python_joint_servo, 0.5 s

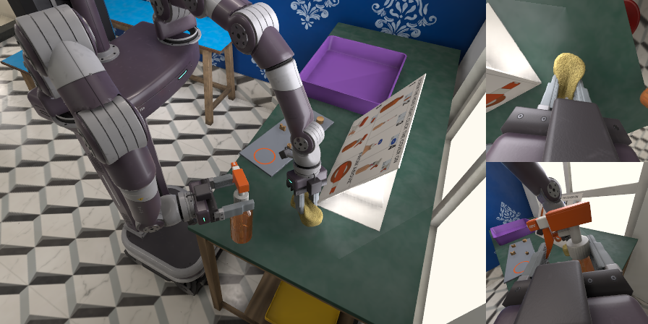R joints 22 50 63 77 -68 -93 -11, 446 -120 194, 70 72 -1, 72 -70 4, 76. L joints -18 70 18 55 13 23 -32, 581 -2 70, 20 -16 -97, -62 -78 0, 32. Torso joints 817. Base. Camera 656 -503 814, -31 57 -76, 88 48 0
right.servo_j([0.378, 0.870, 1.095, 1.338, -1.182, -1.627, -0.196])
right.gripper.move(0.076)
left.servo_j([-0.314, 1.225, 0.317, 0.965, 0.235, 0.396, -0.563])
left.gripper.move(0.032)
torso.move(0.817)
base.move(0.000, 0.000, 0.000)

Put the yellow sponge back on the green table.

right.servo_j([0.378, 0.869, 1.095, 1.339, -1.183, -1.627, -0.198])
right.gripper.move(0.073)
left.servo_j([-0.411, 1.345, 0.188, 0.822, -0.214, 0.557, 0.633])
left.gripper.move(0.029)
